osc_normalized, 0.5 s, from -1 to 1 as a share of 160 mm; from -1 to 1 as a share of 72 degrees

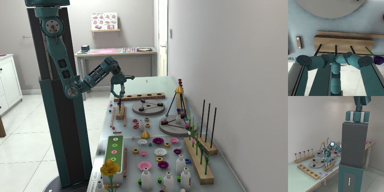R 42 331 107, 0 0 -100, 67 -74 0, 1, tips 0 -10 148, 7 4 148, -7 4 148. Base. Camera 1307 -66 620, -85 38 -36, 42 91 -3

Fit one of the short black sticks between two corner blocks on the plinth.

[0.003, -0.004, -0.146, 0.000, 0.000, 0.000, 1.00, 0.000, 0.029, -0.011, -0.035, -0.021, -0.015, 0.038, -0.019, -0.015, 0.000, 0.000, 0.000]
